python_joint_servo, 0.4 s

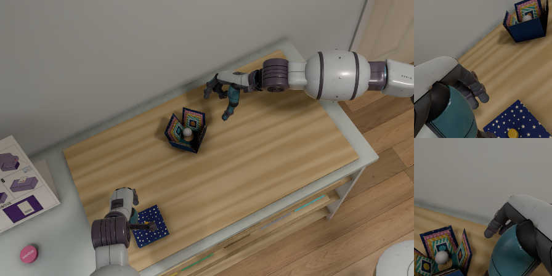R joints 132 37 -94 87 80 -43 69, 927 -12 140, 1 57 -82, 100 -1 0, 54, tips 22 7 153, 22 109 155, 9 54 93. L joints 139 69 -99 98 90 -58 9, 796 408 109, -1 0 -100, -93 36 1, 53, tips 21 -22 153, 34 -95 155, 9 -95 154. Torso joints 292. Base. Camera 310 350 1342, 40 -20 -90, -59 -80 -9
right.servo_j([2.312, 0.643, -1.643, 1.520, 1.398, -0.750, 1.212])
right.gripper.move(0.054)
right.move_thumb(0.022, 0.007, 0.153)
right.move_index(0.022, 0.109, 0.155)
right.move_middle(0.009, 0.054, 0.093)
left.servo_j([2.432, 1.210, -1.721, 1.709, 1.577, -1.006, 0.150])
left.gripper.move(0.053)
left.move_thumb(0.021, -0.022, 0.153)
left.move_index(0.034, -0.095, 0.155)
left.move_middle(0.009, -0.095, 0.154)
torso.move(0.292)
base.move(0.000, 0.000, 0.000)

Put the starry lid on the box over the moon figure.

right.servo_j([2.311, 0.642, -1.643, 1.518, 1.399, -0.750, 1.210])
right.gripper.move(0.055)
left.servo_j([2.459, 1.265, -1.788, 1.870, 1.375, -1.006, 0.488])
left.gripper.move(0.086)
left.move_thumb(0.021, -0.004, 0.153)
left.move_index(0.034, -0.112, 0.155)
left.move_middle(0.009, -0.112, 0.154)
